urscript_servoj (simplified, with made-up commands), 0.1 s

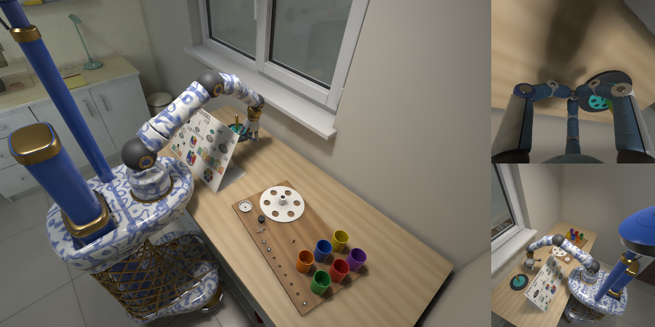R joints -1 57 8 76 8 45 -91, 628 112 812, 3 22 -97, 0 97 22, 10, tips 0 -12 131, 12 7 132, -12 6 132. Torso joints 537. Base. Camera -57 -713 1675, 45 56 -70, 78 -62 0
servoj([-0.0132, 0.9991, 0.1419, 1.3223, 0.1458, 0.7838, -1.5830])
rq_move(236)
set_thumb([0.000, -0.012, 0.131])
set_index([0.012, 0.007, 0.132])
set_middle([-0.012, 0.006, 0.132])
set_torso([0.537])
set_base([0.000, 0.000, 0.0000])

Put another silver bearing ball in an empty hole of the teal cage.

servoj([-0.0833, 1.0940, 0.1684, 1.1419, 0.1147, 0.8399, -1.5970])
rq_move(255)
set_thumb([0.000, -0.007, 0.128])
set_index([0.002, 0.002, 0.126])
set_middle([-0.003, 0.001, 0.125])
